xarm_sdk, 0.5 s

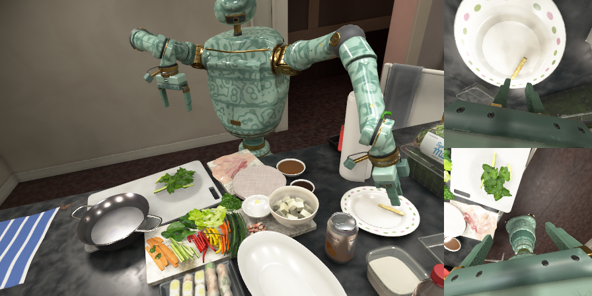R 448 -47 249, 0 0 -100, 0 -100 0, 110. L 401 693 61, -8 36 -93, -100 -2 7, 31. Camera 1096 681 614, -66 -55 -51, -57 81 -13
right.set_servo_cartesian([447.6, -46.8, 249.0, 180.0, 0.1, 0.0])
right.set_gripper_position(850)
left.set_servo_cartesian([401.5, 692.7, 60.7, 175.6, 21.3, -90.2])
left.set_gripper_position(243)

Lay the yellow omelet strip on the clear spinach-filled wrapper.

right.set_servo_cartesian([447.5, -47.1, 249.1, 180.0, 0.0, 0.0])
left.set_servo_cartesian([403.4, 690.5, 41.9, 173.7, 22.0, -86.8])
left.set_gripper_position(266)
